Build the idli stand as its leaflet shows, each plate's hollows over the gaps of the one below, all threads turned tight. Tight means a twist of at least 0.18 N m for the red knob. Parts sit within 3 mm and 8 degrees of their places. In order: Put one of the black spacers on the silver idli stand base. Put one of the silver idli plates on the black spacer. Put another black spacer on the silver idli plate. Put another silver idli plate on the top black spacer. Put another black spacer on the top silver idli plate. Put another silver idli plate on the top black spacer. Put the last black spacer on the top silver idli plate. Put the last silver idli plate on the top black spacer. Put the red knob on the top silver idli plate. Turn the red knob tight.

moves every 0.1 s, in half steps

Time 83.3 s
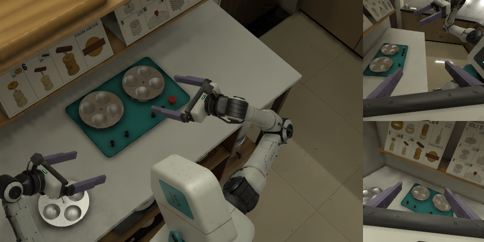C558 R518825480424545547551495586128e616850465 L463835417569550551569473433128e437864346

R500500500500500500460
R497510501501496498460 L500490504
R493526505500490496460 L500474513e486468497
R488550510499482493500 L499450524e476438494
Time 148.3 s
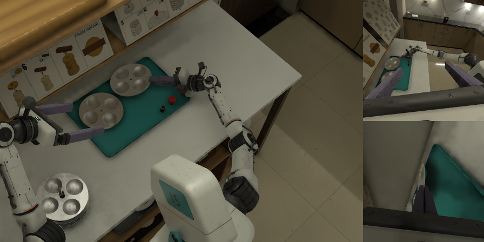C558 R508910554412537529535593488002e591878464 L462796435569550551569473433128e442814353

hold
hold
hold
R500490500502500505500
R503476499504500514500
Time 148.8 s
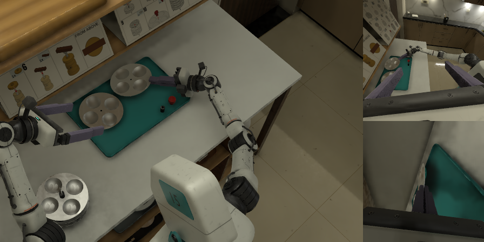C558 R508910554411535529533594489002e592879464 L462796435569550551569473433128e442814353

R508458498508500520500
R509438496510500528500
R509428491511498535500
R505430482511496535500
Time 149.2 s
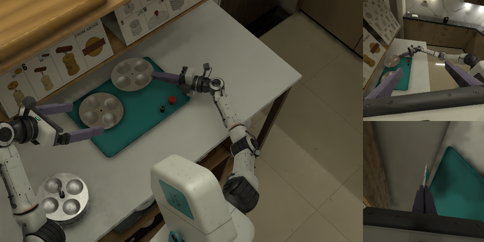C558 R509898553406515530514599495001e594883461 L462796435569550551569473433128e442814353

R490444451508492527500e510536469
R470458421504488518500e522540459
R458472403502486510500e526534459
R456480400501482503500
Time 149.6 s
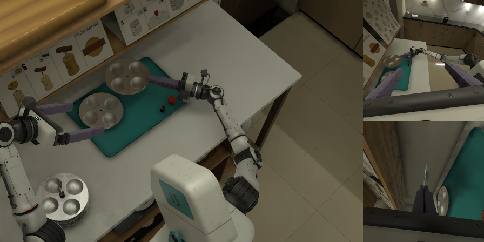C558 R504888538403500523500600500001e599890453 L462796435570550551569473433128e442814353

R454486399500482500500
R453486400499482502500
R453486400501482503500
R453486400502482501500
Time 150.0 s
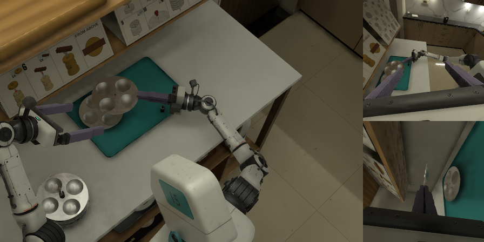C558 R494885516401500510500600500001e604893447 L462796435569550551569473433128e442814353

R453486400500482500500
R453486400499482502500e501512485
R455488401499484502500
R453488400499484502500
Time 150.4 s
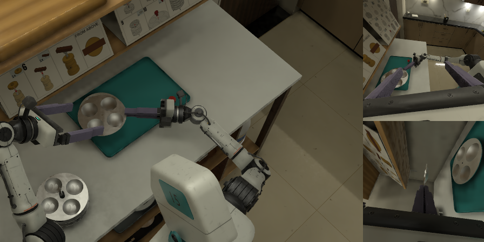C558 R483883494400500498500600499001e605894444 L462796435569550551569473433128e442814353

R453486400502482501500
R452486402502482501500
R454486403499484502500
R454486403499484502500
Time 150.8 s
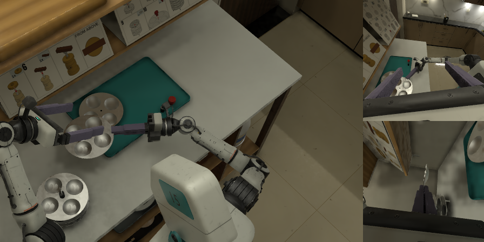C558 R473880472401500486500600500001e604894445 L462796435569550551569473433128e442814353

R452488402500484500500e472510506
R452492402500484500500e466512505
R452496402499484502500e462510503
R453500405499484502500e459512501
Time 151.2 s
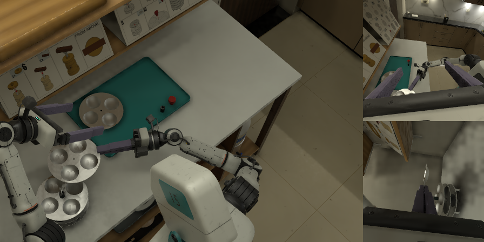C558 R462878450403500474500600500001e597896447 L462796435569550551569473433128e442814353

R456506411499484502500
R463510421500488500500
R472518442500494500500
R484520462
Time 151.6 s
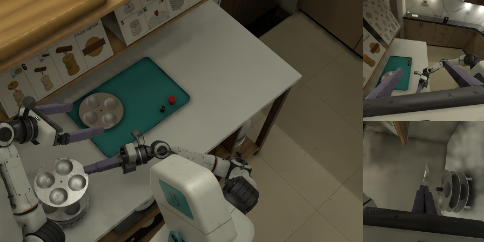C558 R454881433406500466500600500001e589899446 L462796435569550551569473433128e442814353

R493516483
hold
hold
R502498501
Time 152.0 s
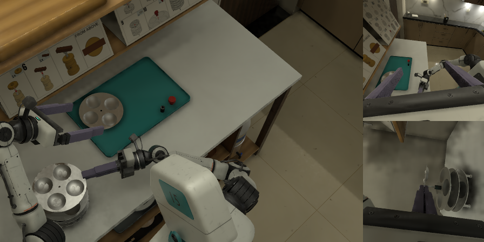C558 R453883431406500465500600500001e589900445 L462796435569550551569473433128e442814353

R502498501499498502500
R503498499500498504500
R502500496499498506500
R501504498
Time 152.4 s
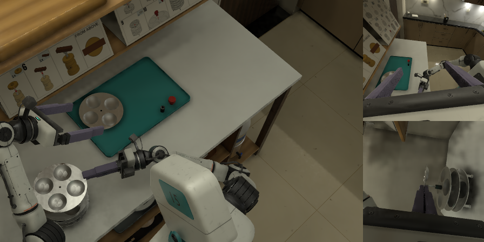C558 R453883430407498464498600499001e589901443 L462796435569550551569473433128e442814353

R500508500
R500514500
R500516500
R500510500
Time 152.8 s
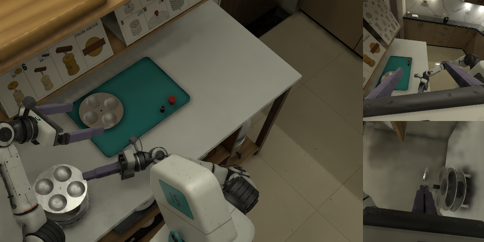C558 R453886431407497464497600499001e588903441 L462796435569550551569473433128e442814353

hold
hold
hold
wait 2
R501496498
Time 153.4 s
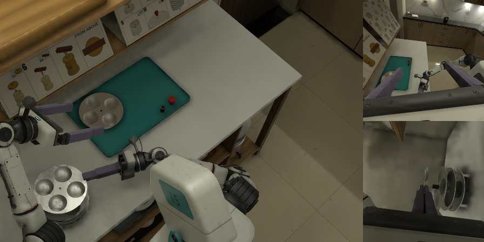C558 R453886431407498464498600499001e589903441 L462796435569550551569473433128e442814353

hold
hold
hold
R500516500
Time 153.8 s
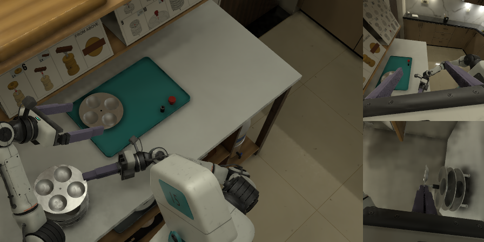C558 R453886431407498464498600500001e589902441 L462796435569550551569473433128e442814353

R500534500
R501542498
R502540501500500500522
R502524501
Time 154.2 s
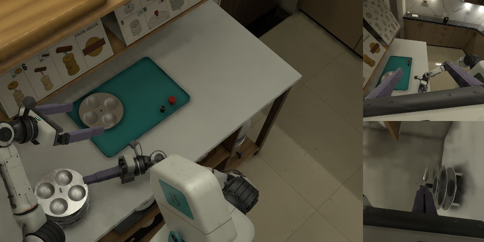C558 R453894430407497464497600499001e588905436 L462796435569550551569473433128e442814353

hold
hold
hold
hold
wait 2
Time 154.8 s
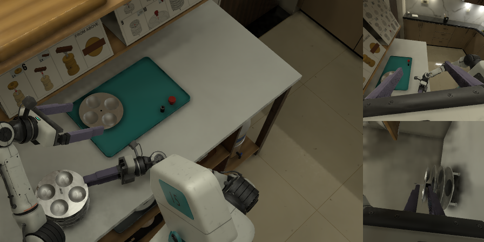C558 R453895431407497464497600499023e588906436 L462796435569550551569473433128e442814353

R515500506
R532498512
R543488516
R544476523501500498508
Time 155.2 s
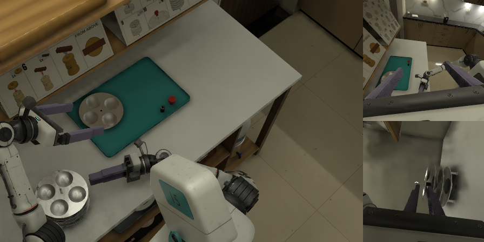C558 R459894433407497464497600499023e594904436 L462796435569550551569473433128e442814353

R536480546510502490500
R524488569518504483500
R516496585525506479500e515444565
R512504588526506477500
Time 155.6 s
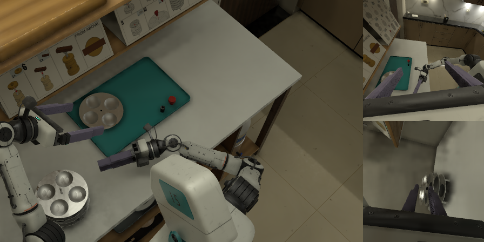C558 R466891447406512468509599512031e600894448 L462796435569550551569473433128e442814353

R511506590527506476500
R513506591527508476500
R516506590527508478500
R520506585527506478500
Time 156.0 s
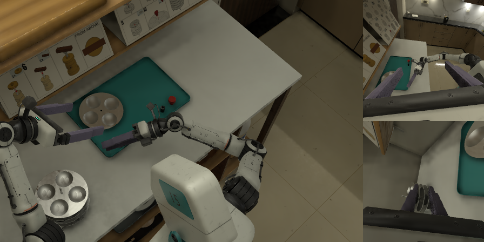C558 R469892466409534477527591530031e600882459 L462796435569550551569473433128e442814353

R527506582527506476500
R534508577527508476500
R543508573527508476500
R551508566527506476500
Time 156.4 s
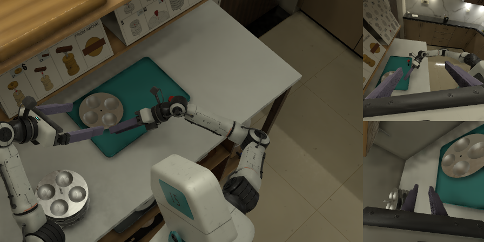C558 R476893484416554491545577545031e602872464 L462796435569550551569473433128e442814353

R559508559526506477500
R565510553526506477500
R571510549527508476500
R578510546527508476500
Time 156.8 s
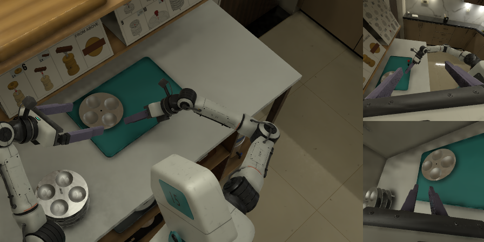C558 R490895496427568507559557556031e609862466 L462796435569550551569473433128e442814353

R580510545527506476500
R580510545527506476500
R580510545526506477500
R578512546526506477500
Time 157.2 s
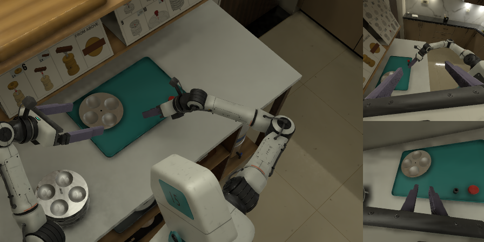C558 R508898506441577525571533563031e619848464 L462796435570550551569473433128e442814353

R568518552527506476500
R558530558527506476500
R546540558523506478500
R533544554518506483500
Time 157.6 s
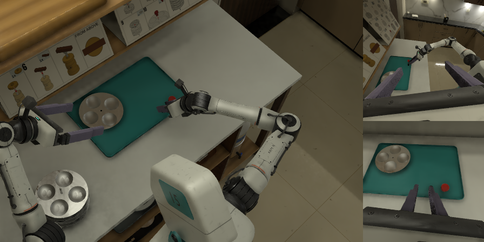C558 R521904518456579543577508563031e621844463 L462796435569550551569473433128e442814353

R515542535513504489500
R501536519
R498520508
R499508502
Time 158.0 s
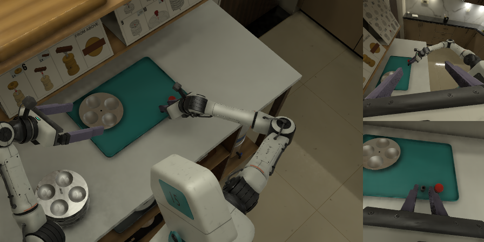C558 R523911524461579548578501562031e619850463 L462796435569550551569473433128e442814353

hold
hold
R495508504
R490516510501502498500
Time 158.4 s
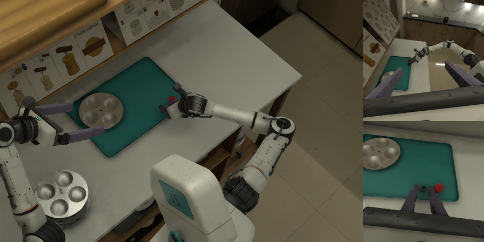C558 R523912524461579548578501562031e618851463 L462796435569550551569473433128e442814353

R488524514
R488526514
R492524511
R494520508
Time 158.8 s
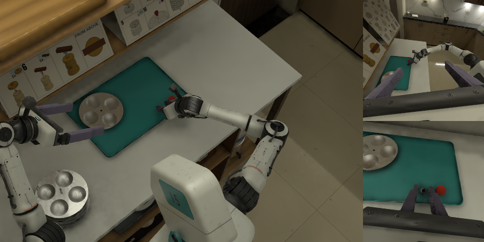C558 R520917527462579548579500562031e614858464 L462796435569550551569473433128e442814353

R495510504
hold
R500500500
R500500500500500500468
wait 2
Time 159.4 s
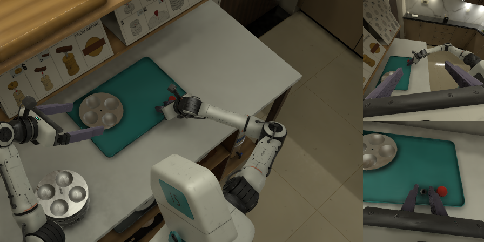C558 R520919528462579549579500562031e614860464 L462796435569550551569473433128e442814353

hold
hold
hold
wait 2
R501482498
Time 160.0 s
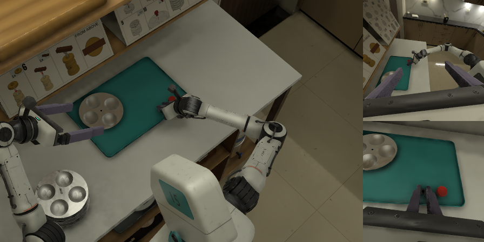C558 R520919528462579549579500562016e614860464 L462796435569550551569473433128e442814353

R497462494
R482442479500496500500
R466434462500490500500
R450444440498486499500
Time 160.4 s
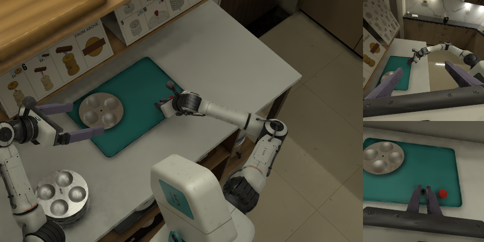C558 R516907523460579547577500564016e613857465 L462796435569550551569473433128e442814353

R438462424500482500500
R432472419500480500500
R432472419500480500500
R432470419500482500500
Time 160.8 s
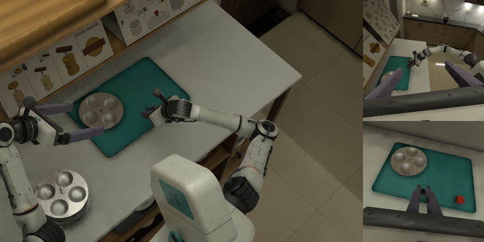C558 R502899506455579542567499574016e605863467 L462796435569550551569473433128e442814353

R432472419500482500500
R434472420497482501500
R435472418497480501500
R433472417500480500500
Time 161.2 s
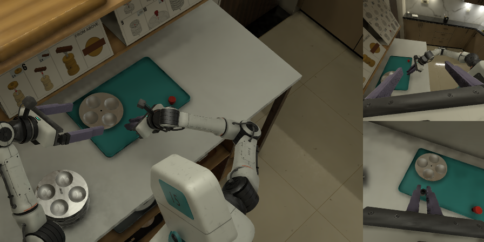C558 R487893488449579534556500583016e591869469 L462796435569551551569473433128e442814353

R432472419500480500500
R434472420499482502500
R434472420499482502500
R435472418500480500500
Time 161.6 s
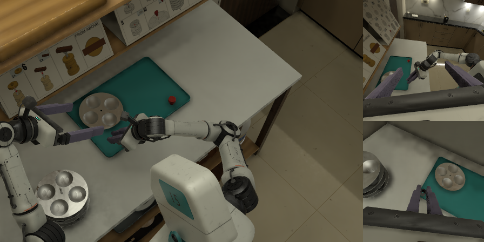C558 R472887469444579527543500590016e573871469 L462796435569551551569473433128e442814353

R435470418500480500500
R432470419500480500500
R432472419499482502500
R435472418499482502500
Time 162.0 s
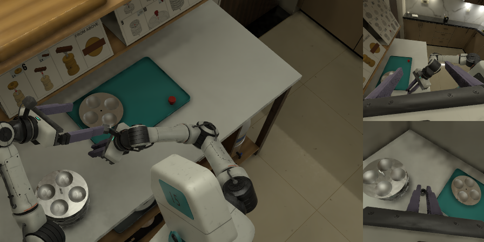C558 R457880451441579518529500596016e553869466 L462796435569550551569473433128e442814353

R435472418500480500500
R435474418500480500500
R435480418499482502500
R437494422499482502500
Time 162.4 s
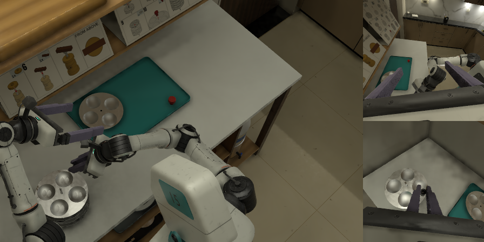C558 R443875433440579510515500599016e536864460 L462796435569550551569473433128e442814353

R441506428499484502500
R457516445499490502500
R475522466
R490516485499498502500
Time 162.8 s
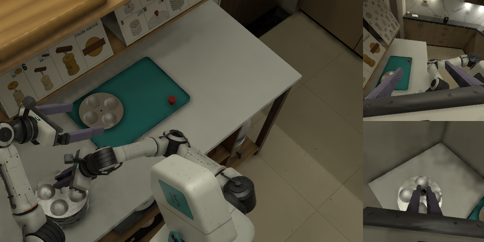C558 R433878421439579505508500600016e528864454 L462796435569550551569473433128e442814353

hold
R500500500
hold
R500500500501500498500
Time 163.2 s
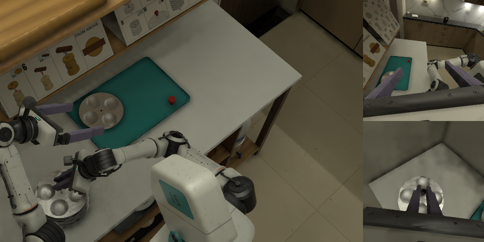C558 R433879420438579504507500600016e528865454 L462796435569550551569473433128e442814353

R502498501
R503498499501500498500
R503502499
R500508500
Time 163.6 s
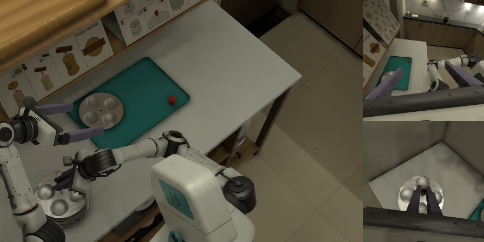C558 R433879420439579505507499600016e527864453 L462796435569550551569473433128e442814353

R500514500
R500520500
R500528500e507522495
R500534500
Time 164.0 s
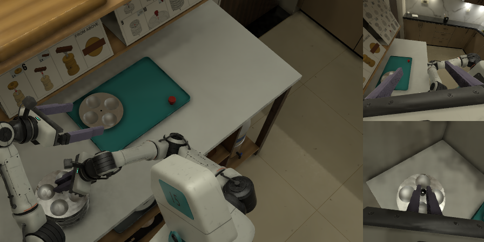C558 R433884420439579505507500600016e529867453 L462796435569550551569473433128e442814353

R500536500
R502536501500500500516
R502522501
hold
